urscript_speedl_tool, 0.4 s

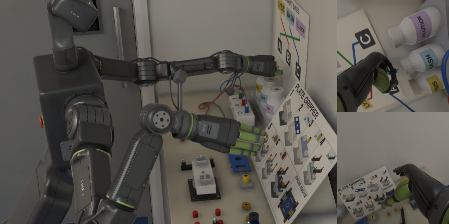R 129 623 1085, 50 54 68, 83 -5 -56, 96, tips 15 -12 123, 21 106 124, 4 106 125, -13 107 122, -28 104 102. L 339 786 1811, 48 34 81, -86 0 51, 2, tips 18 -34 107, 18 -58 108, 7 -45 62, -10 -43 56, -22 -42 51. Base. Camera 967, -3 46 89, 100 6 0

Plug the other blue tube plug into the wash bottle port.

speedl(in_tool([0.000, 0.000, 0.000, 0.00, 0.00, 0.00]), a=5) # right
rq_move(0) # right
set_thumb([0.000, 0.000, 0.000]) # right
set_index([0.000, 0.000, 0.000]) # right
set_middle([0.000, 0.000, 0.000]) # right
set_ring([0.000, 0.000, 0.000]) # right
set_little([0.000, 0.000, 0.000]) # right
speedl(in_tool([0.023, 0.000, 0.009, 0.00, -0.01, 0.00]), a=5) # left
rq_move(255) # left
set_thumb([0.000, 0.000, 0.000]) # left
set_index([0.000, 0.000, 0.000]) # left
set_middle([0.000, 0.000, 0.000]) # left
set_ring([0.000, 0.000, 0.000]) # left
set_little([0.000, 0.000, 0.000]) # left
set_base([0.000, 0.000, 0.000])
